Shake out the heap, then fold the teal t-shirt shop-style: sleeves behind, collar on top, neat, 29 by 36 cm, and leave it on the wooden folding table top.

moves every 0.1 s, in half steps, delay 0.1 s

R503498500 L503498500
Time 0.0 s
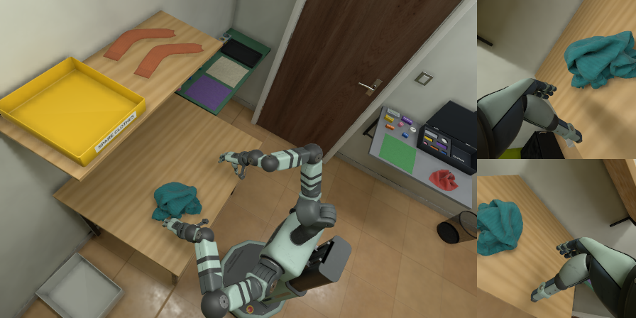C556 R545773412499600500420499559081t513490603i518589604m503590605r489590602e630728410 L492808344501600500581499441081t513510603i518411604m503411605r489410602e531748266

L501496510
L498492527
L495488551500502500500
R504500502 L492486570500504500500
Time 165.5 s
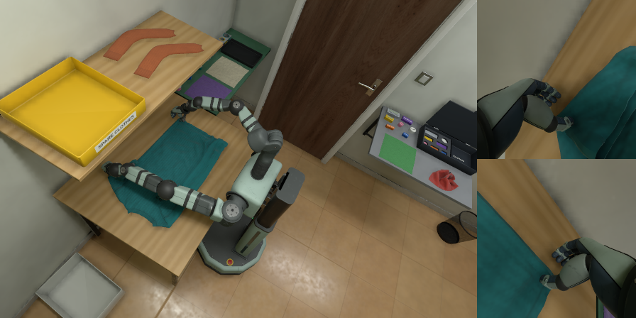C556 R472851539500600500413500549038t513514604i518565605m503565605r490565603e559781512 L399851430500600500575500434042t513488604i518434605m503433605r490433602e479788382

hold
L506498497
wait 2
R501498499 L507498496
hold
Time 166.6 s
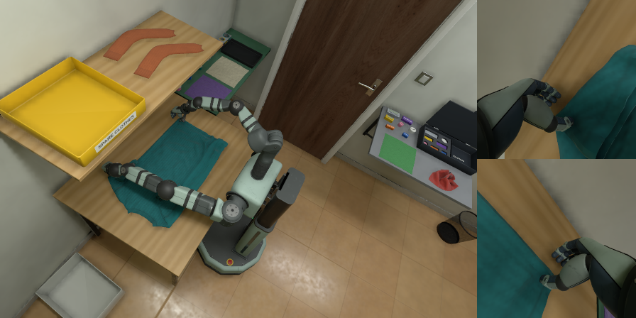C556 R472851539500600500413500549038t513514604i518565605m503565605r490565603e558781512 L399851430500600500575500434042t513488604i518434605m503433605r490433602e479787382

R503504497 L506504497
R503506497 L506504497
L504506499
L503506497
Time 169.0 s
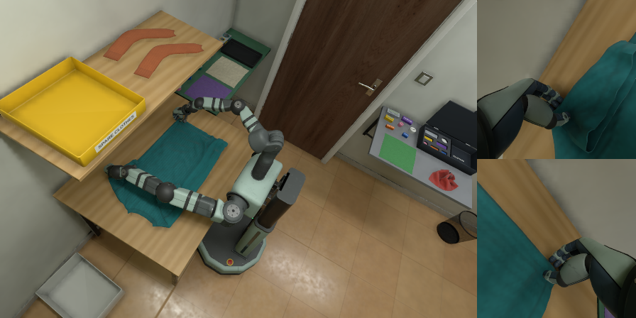C556 R474851538500600500413500549015t512524605i518551605m503552605r490552603e560781513 L401853428500600500575500434019t512478604i517447605m503446605r490448602e478785378

R506506497t501505500 L506506495t500495500i500505500m500505500
Rt501505500i500495500m500495500r500495500 Lt500495500i500506500m500505500r500504500
R504506499t501506500i500494500m500495500r500494499 L506506495t500495500i500506500m500505500r500506500
R506506497t501506500i500494500m500495500r500494499 Lt500494500i500507500m500505500
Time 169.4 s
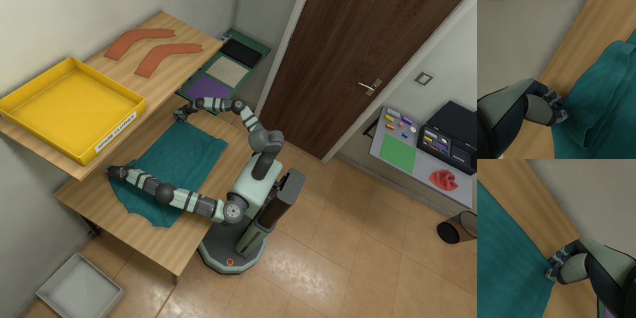C556 R475851537500600500413500549008t512527605i518548606m503547605r490547603e561780513 L402853428500600500575500434009t512474605i518452606m503452605r490452603e478784377

Rt501507500i500493499m500495500r500494500 Lt500494500i500507499m500505500r500506500
Rt501501500i500492498m500494500r500495500 Lt500493499i500507498m500506499r500506499
Rm500494500r500495500 Lt500495499i500506498m500506499r500506499
Rt501513496i499494498m500497498 Lt501493498i500504499m500503499
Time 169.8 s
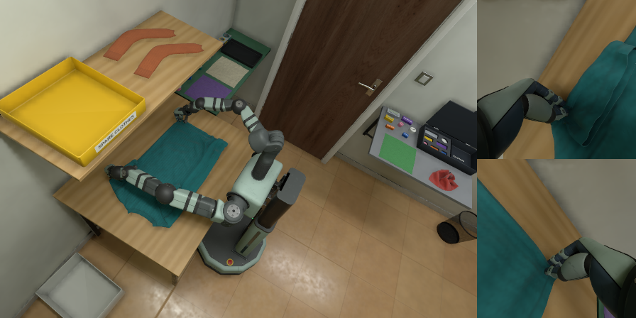C556 R475851537500600500413500549000t512529606i518542605m503542606r490540602e561780514 L402852428500600500575500434001t512471605i518457606m503457606r489459602e478783376

Rt503526490i498487495m501495496 Lt502480493i499510496m501504498r500502500
Rt505537481i497481490m501492494 Lt504468485i497517492m501507495
Rt506538479i497479489m501490494 Lt505462479i497521489m501510494
Li496521489m501511494
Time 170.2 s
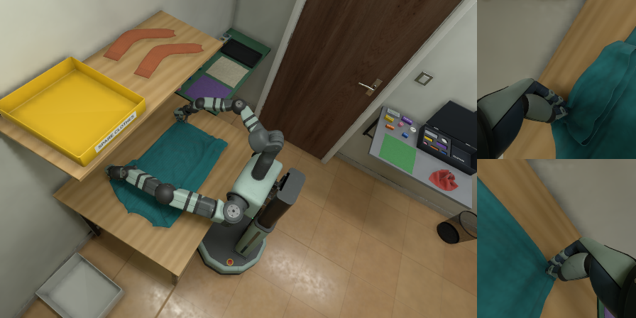C556 R475851537500600500413500549000t512532605i517542605m504541605r490538602e561780514 L402853428500600500575500434000t513470605i519458605m504458605r489462602e478783376

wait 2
Lt506463479i497522488
hold
R503504500 L503506497
R503498500 L504496496501498501500
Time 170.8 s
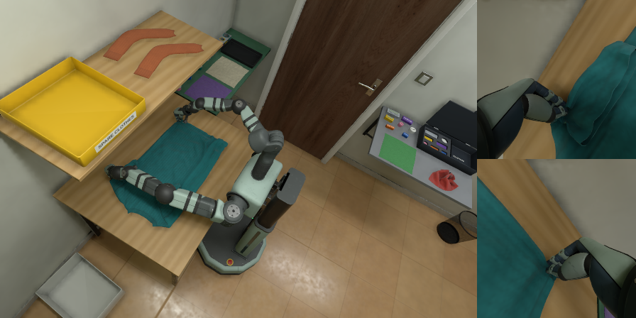C556 R475851537500600500413500549000t512533605i518541605m504542605r490538602e561780514 L402853428500600500575500434000t512469605i518458605m502459605r489462602e478783376

R504490499501500501500 L509484495
R506476497503500506500 L512468492503498506500
R510464496504500507500 L516452491504498507500t505462479
R512462495504500507500 L522444488505496506500
